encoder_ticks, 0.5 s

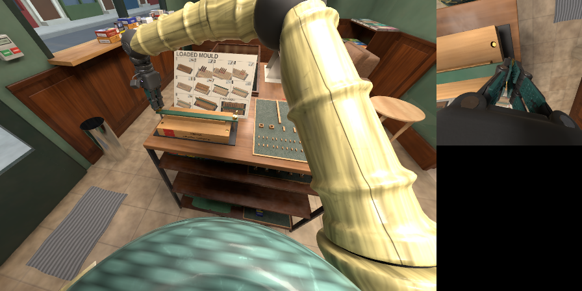R joints 124 -14 64 71 134 74 99, 676 365 121, 0 0 -100, 49 87 0, 4. Torso joints 505. Camera 129 10 492, 66 9 -74, 13 -99 0
3459,1892,2780,2852,3576,2894,3178,4,505

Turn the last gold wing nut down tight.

3461,1888,2777,2849,3580,2897,3382,0,505
